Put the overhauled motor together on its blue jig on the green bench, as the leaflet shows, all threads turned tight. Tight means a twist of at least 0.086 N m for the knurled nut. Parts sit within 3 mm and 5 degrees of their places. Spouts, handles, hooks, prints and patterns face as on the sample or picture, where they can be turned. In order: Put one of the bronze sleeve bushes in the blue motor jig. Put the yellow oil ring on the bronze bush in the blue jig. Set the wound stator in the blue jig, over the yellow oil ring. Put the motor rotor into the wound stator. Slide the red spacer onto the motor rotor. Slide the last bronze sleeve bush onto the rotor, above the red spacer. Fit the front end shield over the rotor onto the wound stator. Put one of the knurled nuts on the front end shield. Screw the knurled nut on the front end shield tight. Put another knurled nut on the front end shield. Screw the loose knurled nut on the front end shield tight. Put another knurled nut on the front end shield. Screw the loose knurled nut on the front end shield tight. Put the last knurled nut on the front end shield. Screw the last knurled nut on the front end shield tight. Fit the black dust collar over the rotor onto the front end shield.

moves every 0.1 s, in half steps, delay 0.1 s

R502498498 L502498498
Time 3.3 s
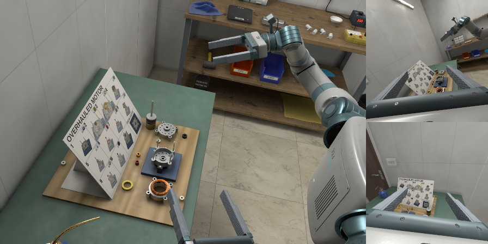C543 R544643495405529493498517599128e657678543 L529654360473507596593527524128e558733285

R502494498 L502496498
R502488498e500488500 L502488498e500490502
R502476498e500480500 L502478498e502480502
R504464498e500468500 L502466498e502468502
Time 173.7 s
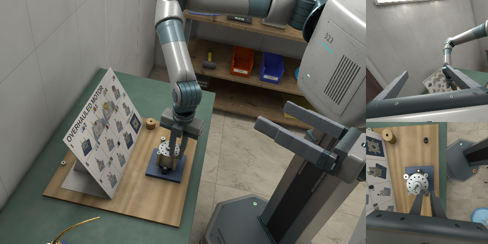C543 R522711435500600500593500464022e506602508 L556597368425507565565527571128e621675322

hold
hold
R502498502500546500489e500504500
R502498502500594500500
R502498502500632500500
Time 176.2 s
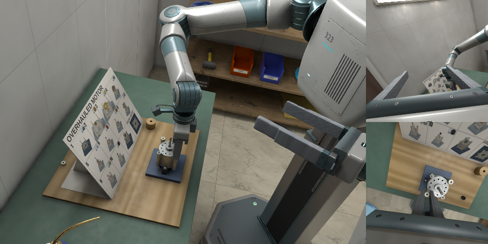C543 R522711435500600500526500597015e514633519 L556597369425507565565527571128e622675322

R502498502500646500500
R502498502500606500500
R502498502500558500500
hold
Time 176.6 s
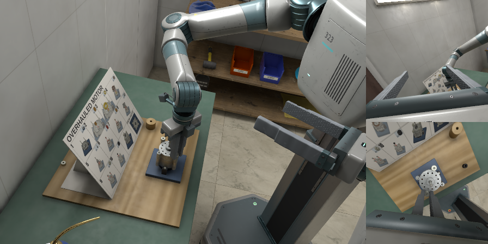C543 R522711435500600500581500559015e516638520 L556597368425507565565527571128e622675322

hold
hold
hold
R502498502500450500510
R502498502500402500507
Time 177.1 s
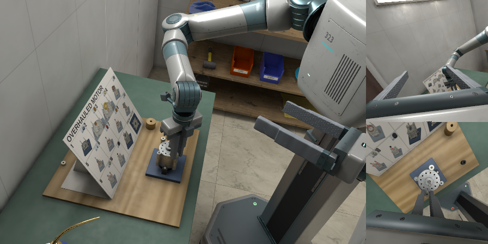C543 R522711435500600500581500558016e516638520 L556597368425507565565527571128e622675322

R500498502500364502500e483460494
R502498502500354500500
R502498502500350500500
R502498502500350500500e485460491
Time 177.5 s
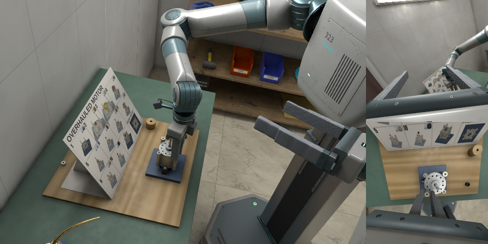C543 R522711435500600500519500598022e513631519 L556597368425507565565527571128e622675322

R502498502500350500500
R502498500500350500500
R502498502500350500500e487460489
R502498502500348500500
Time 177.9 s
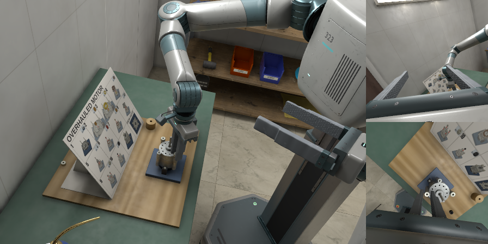C543 R522711435500600500437500577022e511625517 L556597368425507565565527571128e622675322

R500496502500348500500
R502498502500350500500
R502498502500350500500e491464485
R502498500500350500500
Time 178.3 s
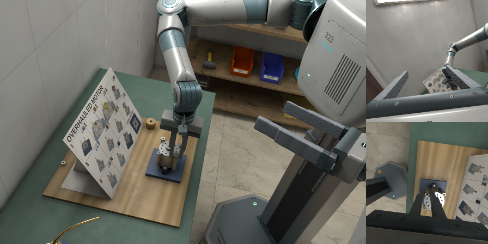C543 R522711435500600500400500500022e509619516 L556597368425507565565527571128e622675322

R500498502502350500500
R500498502502350500500
R502498502500350500500e493464485
R502498502500350500500
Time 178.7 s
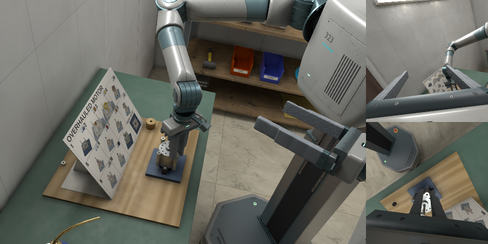C543 R522711435500600500437500422022e508613513 L556597368425507565565527571128e622675322

R502498502500350500500
R502498502502350500500
R502498502502350500500
R502498502502350500500e494466482
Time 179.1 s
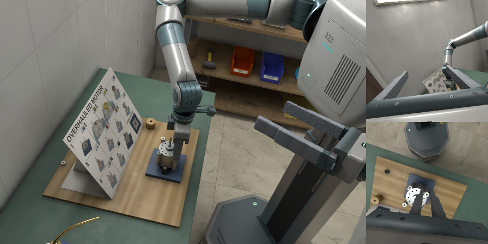C543 R522711435500600500520500402022e507607511 L556597368425507565565527571128e622675322

R500498502500352500500
R502498500500358500500
R502498502500398500500
R502498502500444500500
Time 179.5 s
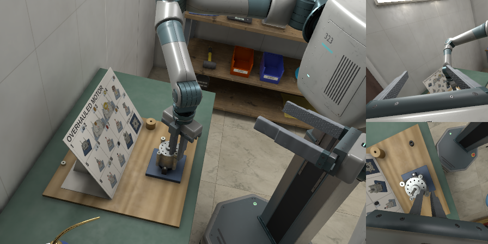C543 R522711435500600500587500450022e506603508 L556597368425507565565527572128e621675321

hold
hold
hold
hold
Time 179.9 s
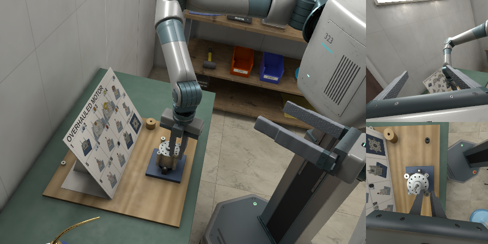C543 R522711435500600500593500464022e506602508 L556597368425507565565527571128e621675321

R502498502500546500489e500504502
R502498502500594500500
R502500502500632500500
R502498502500644500500
R502498502500648500500e503530516
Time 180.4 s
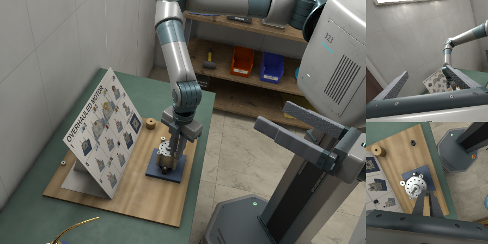C543 R522711435500600500563500422015e506606510 L556597368425507565565527571128e622675322

R502498502498650500500
R502498502498652500500
R502498502498652500500e505532516
R502498500498650500500
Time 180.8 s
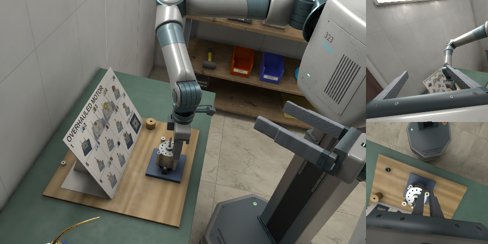C543 R522711435500600500480500402015e507611512 L556597368425507565565527571128e622675322

R502498500498650500500
R502498500498650500500
R502498500498650500500e509536509
R502498500498650500500
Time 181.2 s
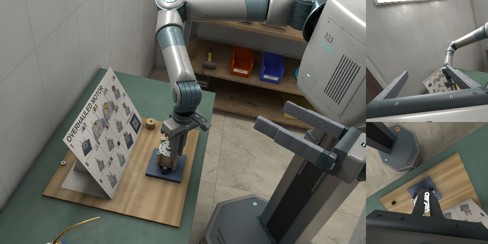C543 R522711435500600500411500454015e508617515 L556597369425507565565527571128e622675322

R502498500498650500500
R502498500498650500500e509534511
R502498500498650500500
R502498500498650500500
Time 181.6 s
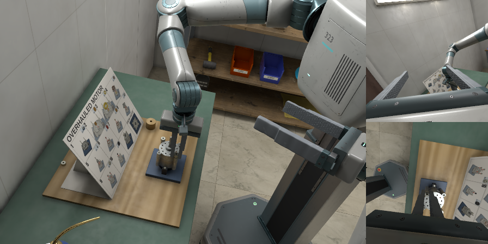C543 R522711435500600500408500539015e510623517 L556597369425507565565527571128e622675322

R502498500500652500500
R502498500500652500500e513538507
R502498500500650500500
R502498500500650502500
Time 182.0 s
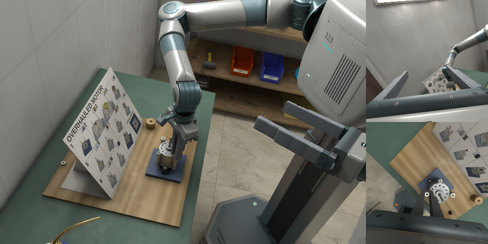C543 R522711435500600500472500596015e512629518 L556597369425507565565527571128e622675322

R502498500500650502500e513536507
R502498502500650502500
R502498502498644500500
R502498502498606500500
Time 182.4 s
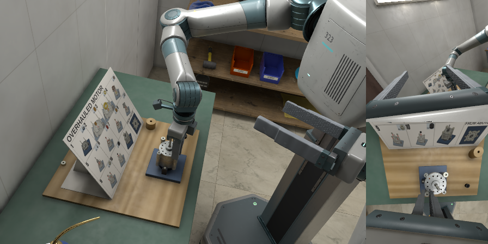C543 R522711435500600500556500583015e515636519 L556597368425507565565527571128e622675322

R502498502500560500500
R502498502500522500500
hold
hold
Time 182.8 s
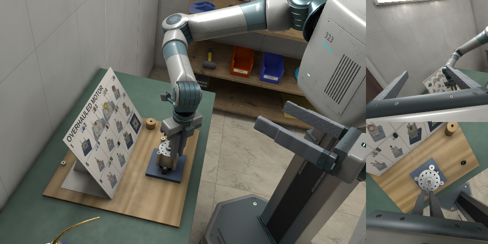C543 R522711435500600500582500557015e516639520 L556597368425507565565527571128e622675322

hold
R502498502500450500510e492480497
R502498502500400500508
R502498502500364500500
R502498502500354500500
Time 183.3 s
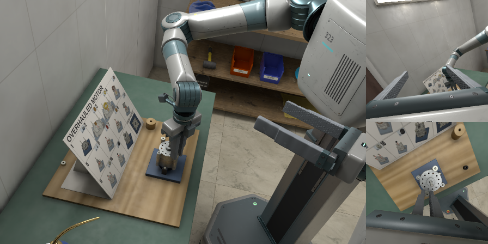C543 R522711435500600500559500581015e514635519 L556597369425507565565527571128e622675322

R502498502500350500500e483458492
R500498502500350500500
R500498500500350500500
R502498502500350500500e487460489
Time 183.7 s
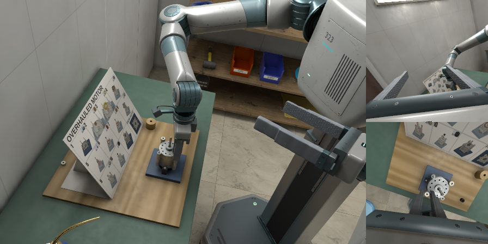C543 R522711435500600500476500597023e512628518 L556597368425507565565527572128e622675322

R502498502500348500500
R502498502500348500500
R502498500500350500500
R502498500500350500500e489462487
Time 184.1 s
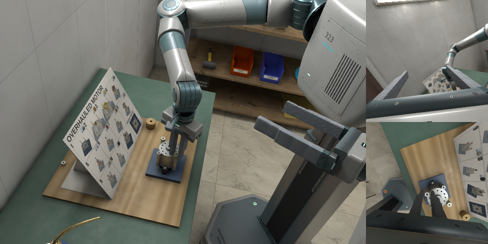C543 R522711435500600500409500542023e510622516 L556597368425507565565527571128e622675322

R502498502500350500500
R500498502500350500500
R502498502500350500500
R502498502500350500500e492466483
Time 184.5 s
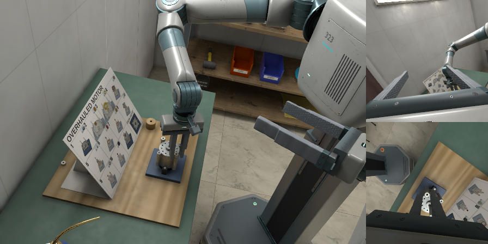C543 R522711435500600500410500457023e508616514 L556597368425507565565527571128e622675322

R502498502500350500500
R500498502502350500500
R500498502500350500500
R502498502500350500500e494464480
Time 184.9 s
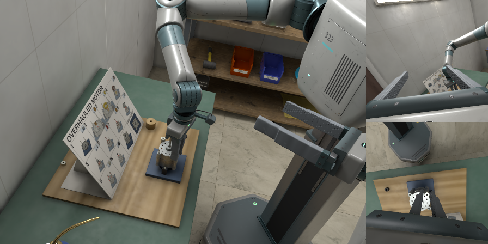C543 R522711435500600500476500403023e507610512 L556597368425507565565527571128e622675322

R502498502500350500500
R502498502500350500500
R502498502502352500500
R502498502500358500500
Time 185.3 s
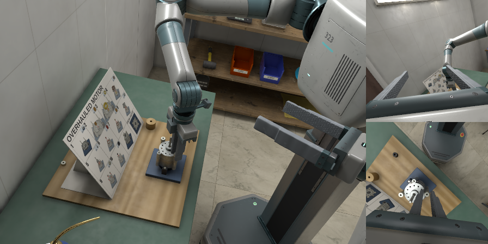C543 R522711435500600500560500420023e506604509 L556597368425507565565527571128e622675322

R502498502500398502500e498480482
R502498502500444500500
hold
R500498502500496500500
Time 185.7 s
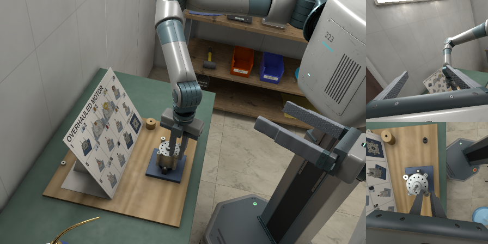C543 R522711435500600500593500463023e506601507 L556597368425507565565527571128e622675323

hold
hold
R502498502500546500489
R502498502500594500500
R502498502500632500500e503530512
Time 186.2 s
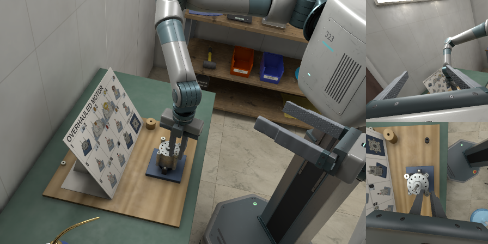C543 R522711435500600500588500453015e506603508 L556597368425507565565527571128e622675323

R502498502500646500500
R502498502498648500500
R504498502498650500500e505534514
R504498502498650500500
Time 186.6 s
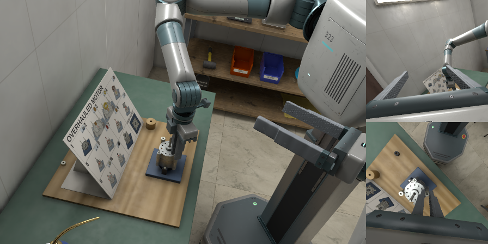C543 R522711435500600500524500403015e507608511 L556597368425507565565527571128e622675322

R504498502500650500500
R504498500498650500500e505530512
R504498500498650500500
R504498500498650500500
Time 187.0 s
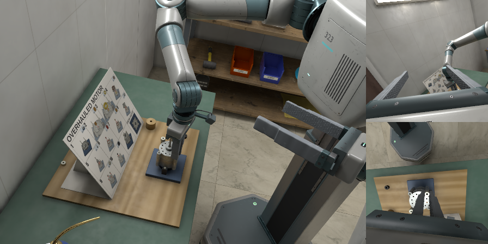C543 R522711435499600500440500420015e508613513 L556597369425507565565527571128e622675322

R502498500498650500500
R502498500498652500500e509538513
R502498500498652500500
R502498500498650500500e509532511
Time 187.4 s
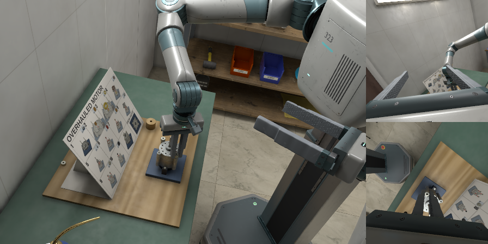C543 R522711435500600501400500496015e509620515 L556597369425507565565527571128e622675322

R502498500498650500500
R502498500498650500500
R502498500498650500500
R502498500498650502500e511534507
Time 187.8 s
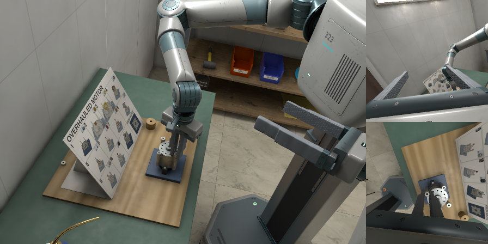C543 R522711435500600500433500575015e511626518 L556597369425507565565527571128e622675322

R502498500500650502500
R500498500500650500500
R500498500500652500500
R500498500500652500500e514540505
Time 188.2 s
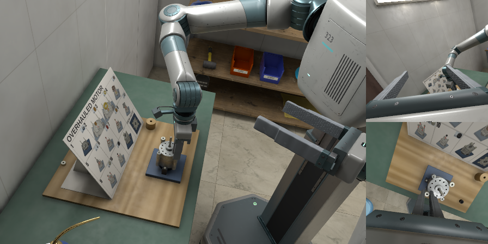C543 R522711435500600500515500599015e513633519 L556597369425507565565527571128e622675322

R500498502498646500500
R500498502500606500500
R500498502500558502500
hold
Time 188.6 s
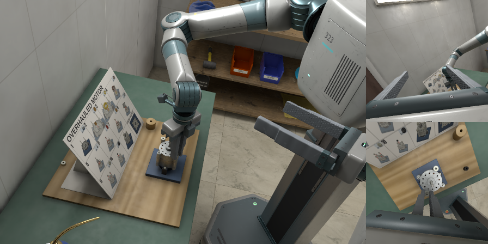C543 R522711435500600500579500561015e516638520 L556597368425507565565527571128e622675322

hold
hold
hold
R502498502500450500510
R502498502500402500508e488468495
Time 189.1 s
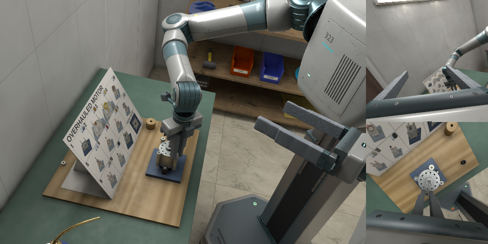C543 R522711435500600500582500558015e515638519 L556597368425507565565527571128e622675322

R502498502500364500500
R502498502500354500500
R502498502500352500500
R502498502500352500500e485460491
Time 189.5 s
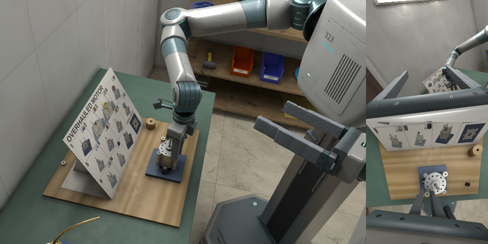C543 R522711435500600500520500598023e513631519 L556597368425507565565527571128e622675322

R502498502500350500500
R502498502500350500500
R502498502500350500500
R502498502500352500500e489464487
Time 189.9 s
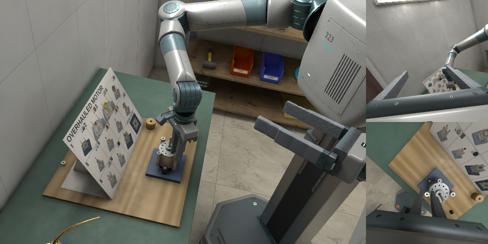C543 R522711435500600500437500578023e511625517 L556597368425507565565527571128e622675322

R502496500500352500500
R502498502500350500500
R502498502500350500500e491464485
R500498502500350500500
